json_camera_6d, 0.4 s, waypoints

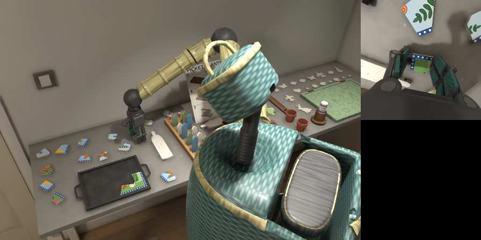R -214 79 1547, 1 77 63, -57 -52 64, 60. Base. Camera 1057, -1 -78 -63
{"arm": {"position": [-0.214, 0.079, 1.547], "rotation": [-0.821, 0.368, -0.435, -0.570, -0.516, 0.640], "gripper": 0.060}, "base": [0.000, 0.000, 0.000]}

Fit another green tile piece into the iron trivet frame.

{"arm": {"position": [-0.213, 0.079, 1.547], "rotation": [-0.821, 0.367, -0.437, -0.570, -0.516, 0.639], "gripper": 0.039}, "base": [0.000, 0.000, 0.000]}
